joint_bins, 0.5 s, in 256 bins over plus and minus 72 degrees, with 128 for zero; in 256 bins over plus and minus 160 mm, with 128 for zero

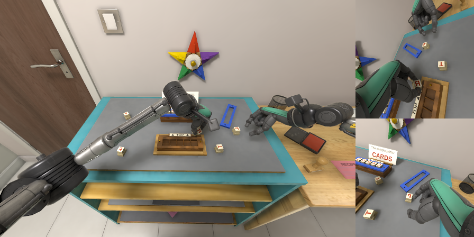R joints 34 77 -35 111 -97 42 -145, 508 -267 82, -2 49 -87, 100 1 -2, 17, tips 15 24 125, 15 69 126, 6 44 75, -10 40 66, -22 39 60. L joints 58 17 -56 104 38 -81 18, 491 -65 88, 5 6 -100, -70 72 0, 6, tips 15 -32 124, 16 -63 126, 7 -45 63, -10 -43 56, -22 -42 51. Torso joints 237. Base. Head 1 36. Camera 145 2 473, 73 2 -69, 2 -100 0

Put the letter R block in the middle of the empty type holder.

128 128 128 128 128 128 128 46 128 128 128 128 128 128 128 128 128 128 128 128 128 128 128 117 136 141 136 133 129 152 0 129 128 128 128 128 128 128 128 128 128 128 128 128 128 128 128 128 128 128 128 128
